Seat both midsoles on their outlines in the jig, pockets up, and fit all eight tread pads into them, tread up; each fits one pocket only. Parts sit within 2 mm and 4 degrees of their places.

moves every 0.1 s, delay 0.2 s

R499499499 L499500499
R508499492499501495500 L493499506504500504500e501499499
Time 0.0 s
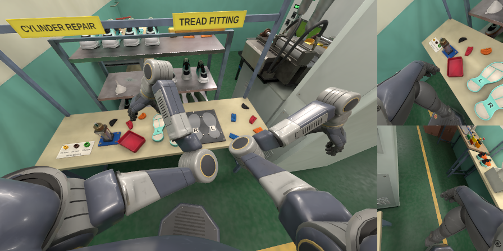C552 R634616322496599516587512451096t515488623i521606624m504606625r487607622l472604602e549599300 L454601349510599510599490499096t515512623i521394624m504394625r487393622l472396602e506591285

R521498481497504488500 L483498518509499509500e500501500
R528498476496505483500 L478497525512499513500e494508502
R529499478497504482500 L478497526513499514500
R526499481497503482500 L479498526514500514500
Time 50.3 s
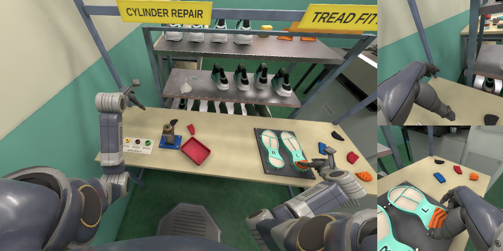C552 R647647313487585551597500525041t515508624i515584625m506544574r490540566l479539559e562631249 L439605375526586544562520424096t515512623i521394624m504394625r487393622l472396602e433625280

Rt500504500 L552501487495500496500
Ri500497500 L551501486496501496500
R499499499t501511499i501489499m500500498r500500498l500500499 L550501486496501495500e511496512
Rt500502500i500497500m500499500r499500500l500500501 L550502486496500495500e511494514
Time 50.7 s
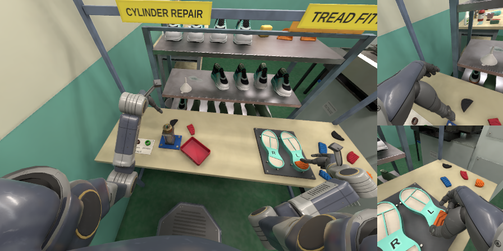C552 R645644314484585550595500531034t515513624i515580625m506544574r490540566l479539559e563631250 L459606369531587539563512423096t515512623i521394624m504394625r487393622l472396602e436625282

Rt500499500i500503500r500500501l500500501 L546502487496500496500
Rm500500501r500500501 L538501489496501496500
L524500493497500496500
L509500497498500498500
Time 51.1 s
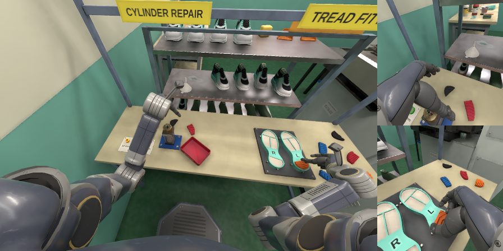C552 R645643314484585550595500531030t515516624i515577625m506543574r490540566l479539560e564631250 L481607364537587534563504422096t515512623i521394624m504394625r487393622l472396602e442623287

hold
hold
hold
hold
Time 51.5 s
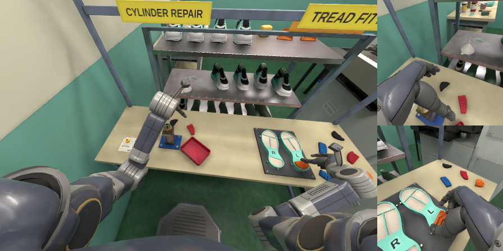C552 R645643314484585550595500531032t515515624i515579625m506543574r490540566l479539560e564631250 L485607363539587532563500422096t515512623i521394624m504394625r487393622l472396602e445622289

R500499499
L498499498
hold
hold
hold
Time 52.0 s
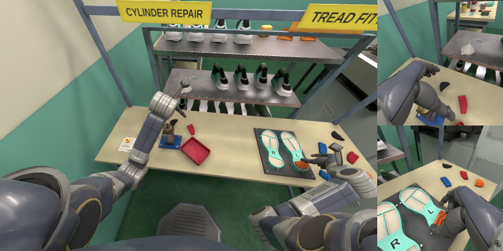C552 R645643314484585550595500531032t515515624i515579625m506543574r490540566l479539560e564631250 L485607362539587532563500422096t515512623i521394624m504394625r487393622l472396602e444622289

B501500503
B502499512
B504498526
B507497539
B509497550
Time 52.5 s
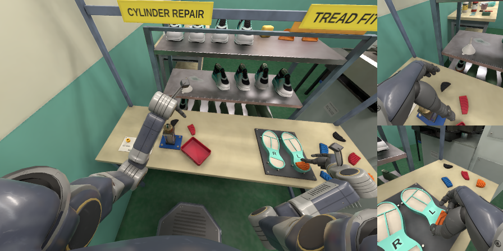C552 R645643314484585551595500531032t515515624i515579625m506543574r490540566l479539560e564631250 L485607362539587532563500422096t515512623i521394624m504394625r487393622l472396602e444622289

B510496559
B512495566
B513495571
B513496573
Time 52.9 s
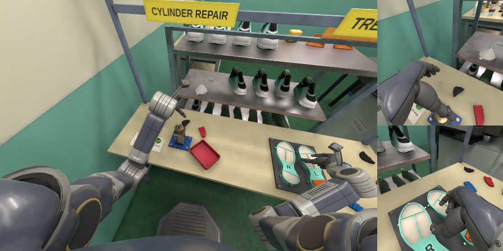C552 R645644314484585550595500531032t515515624i515579625m506543574r490540566l479539560e563631252 L485607362539587532563500422096t515512623i521394624m504394625r487393622l472396602e443622288

B512496573
B512495570
B511495564
B510496556
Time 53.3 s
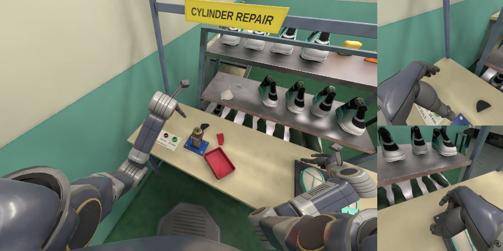C552 R645644314484585550595500531032t515515624i515579625m506543574r490540566l479539560e563631252 L485607362539587532563500422096t515512623i521394624m504394625r487393622l472396602e443622288

B509497547
B507498536
B504499523
B501499510
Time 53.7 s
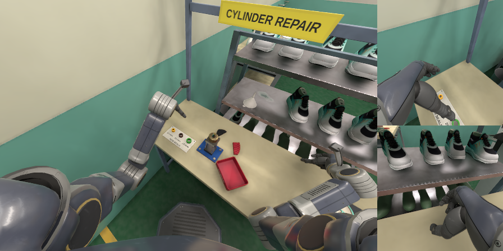C552 R645644314484585550595500531032t515515624i515579625m506543574r490540566l479539560e563631251 L485607362539587532563500422096t515512623i521394624m504394625r487393622l472396602e444622289

hold
hold
hold
hold
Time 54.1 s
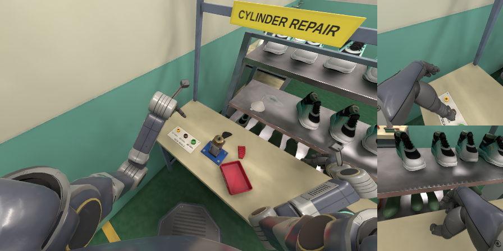C552 R646643314484585550595500531032t515515624i515579625m506543574r490540566l479539560e564631249 L485607362539587532563500422096t515512623i521394624m504394625r487393622l472396602e445622289

hold
hold
hold
hold
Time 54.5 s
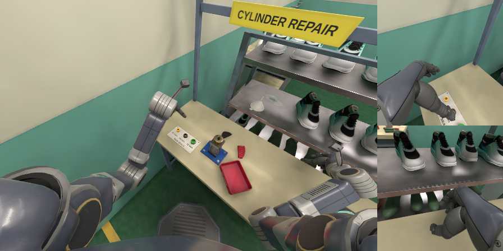C552 R645643314484585550595500531032t515515624i515579625m506543574r490540566l479539560e564631250 L485607362539587532563500422096t515512623i521394624m504394625r487393622l472396602e444622289

hold
R485501508500492500500
R471503517500484500500
R466504521500482500500
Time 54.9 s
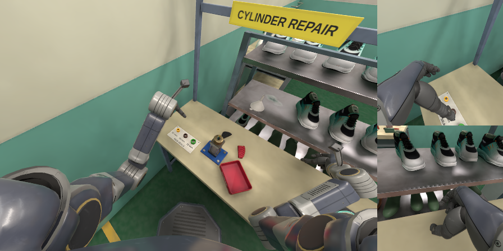C552 R645643314484585550595500531032t515515624i515579625m506543574r490540566l479539560e564631250 L485607362539587532563500422096t515512623i521394624m504394625r487393622l472396602e444622289

R466503521500481500500
R466503520500481500500
R466502520500482499500
R466502520500481500500
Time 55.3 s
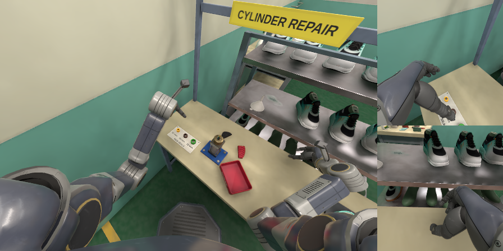C552 R630645324470585543582500557032t515515624i515579625m506543574r490540566l479539560e562631249 L485607362539587532563500422096t515512623i521394624m504394625r487393622l472396602e445622289

R466502520500481500500
R466502521500482500500
R466502521500482500500
R466501520500481500500
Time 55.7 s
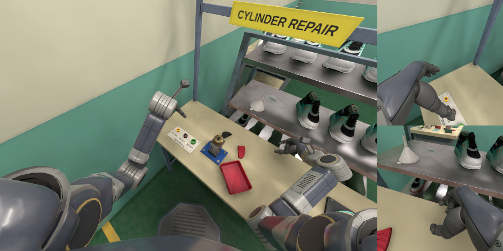C552 R614647333459585533562500578032t515515624i515579625m506543574r490540566l479539560e563631251 L485607362539587532563500422096t515512623i521394624m504394625r487393622l472396602e444622289

R466501520500482500500
R465502521500482500500
R466503521500481499500
R466502521501481499500
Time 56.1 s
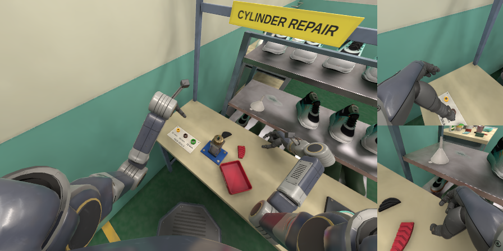C552 R601648341453585521541500591032t515515624i515579625m506543574r490540566l479539560e565630254 L485607362539587532563500422096t515512623i521394624m504394625r487393622l472396602e444622289

R465502521501482500500
R465503520500482500500
R466505520500482500500
R466506520500482500500
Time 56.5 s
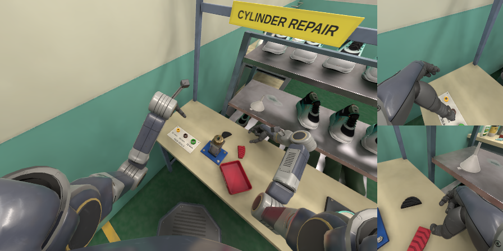C552 R584650351449586505510500600032t515515624i515579625m506543574r490540566l479539560e568627262 L485607362539587532563500422096t515512623i521394624m504394625r487393622l472396602e444622289

R465506520501482500500
R466508520501482499500
R468510519500482499500
R473512516500482500500
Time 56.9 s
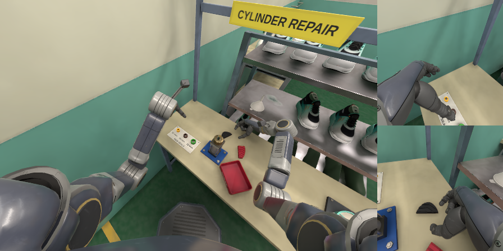C552 R569653360450586491481500598032t515515624i515579625m506543574r490540566l479539560e571622272 L485607362539587532563500422096t515512623i521394624m504394625r487393622l472396602e444622289

R481511512501483500500
R490506505501490500500
hold
hold
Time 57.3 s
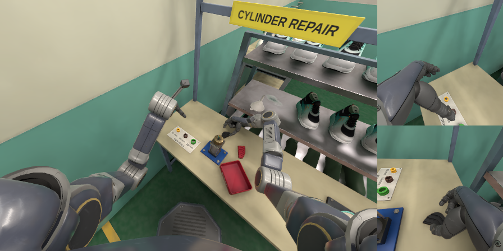C552 R559658366454586478456500590032t515515624i515579625m506543574r490540566l479539560e572615282 L485607362539587532563500422096t515512623i521394624m504394625r487393622l472396602e445622289

R500499499
hold
hold
R502511500500499499500
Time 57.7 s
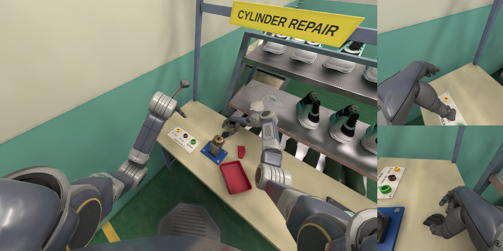C552 R558658366454586478456500590032t515515624i515579625m506543574r490540566l479539560e572615282 L485607362539587532563500422096t515512623i521394624m504394625r487393622l472396602e445622289

R503522500
R502520500
R501513499
R500506499
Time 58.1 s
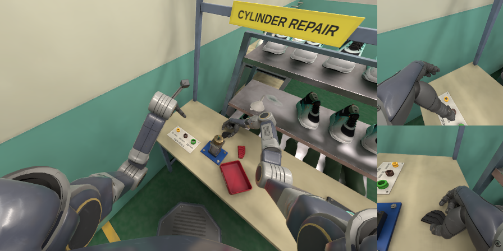C552 R559665367455586477455500589032t515515624i515579625m506543574r490540566l479539560e573614283 L485607362539587532563500422096t515512623i521394624m504394625r487393622l472396602e445622289

R499502499
hold
hold
R499499498t499505500i500496500
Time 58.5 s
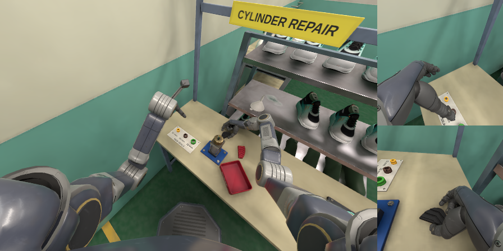C552 R560667367455587478455500589032t516514624i515579625m506543574r490540566l479539560e573613284 L485607362539587532563500422096t515512623i521394624m504394625r487393622l472396602e445622289

Rt499506500
R499499499i500495500
Rt500504500i500496500
Rt500504500i500496500
Rt500499500i500496500
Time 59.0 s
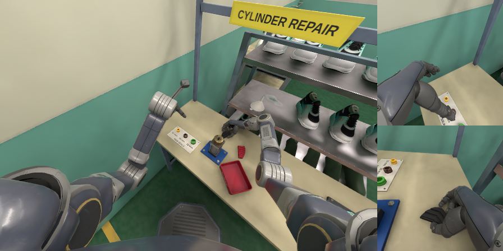C552 R560666367455587477455500589025t515519624i515575625m506543574r490540566l479539560e572614284 L485607362539587532563500422096t515512623i521394624m504394625r487393622l472396602e445622289

Rt499500500i500501500m500500499r500500499l500500499
Ri500501500
Rt500502500i500500501m500500499r500500499
Ri500499500m500500499r500500499l501500499
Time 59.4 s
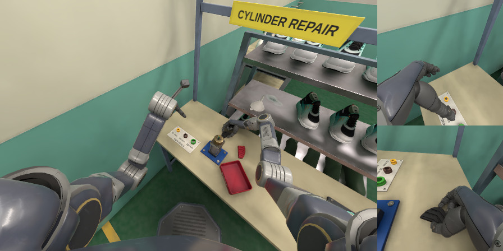C552 R559666367455586478455500589025t515519624i515574625m506544574r490540566l478539559e572614284 L485607362539587532563500422096t515512623i521394624m504394625r487393622l472396602e445622289

R500499498
Rt500502500i500498500
Ri500498500
hold
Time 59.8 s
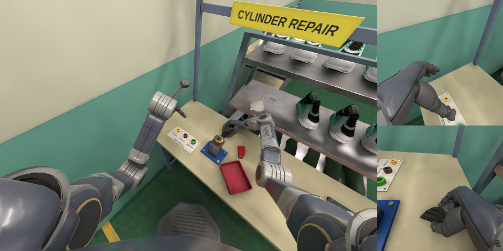C552 R560666367455587478455500589024t515520624i515574625m506544573r490540565l479539558e572614284 L485607362539587532563500422096t515512623i521394624m504394625r487393622l472396602e445622289

hold
R499489499
R499476498
R500463498500505500500
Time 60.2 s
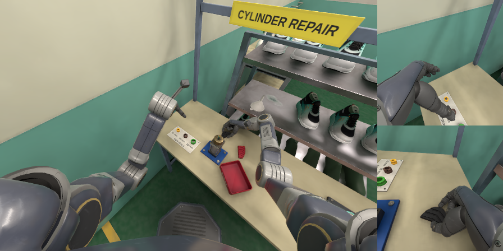C552 R560666366455586478455500589024t515520624i515574626m506543573r490540565l479539558e572614283 L485607362539587532563500422096t515512623i521394624m504394625r487393622l472396602e445622289

R501453499500510500500
R502448499500512500500
R502452500500512501500
R500471500500507501500
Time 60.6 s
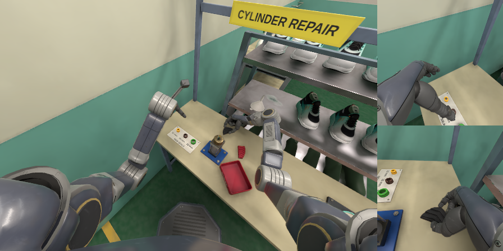C552 R560651366454587481462500593023t515520624i515573626m506543573r490540565l479539558e572617280 L485607362539587532563500422096t515512623i521394624m504394625r487393622l472396602e445622289

R499490499
hold
hold
hold
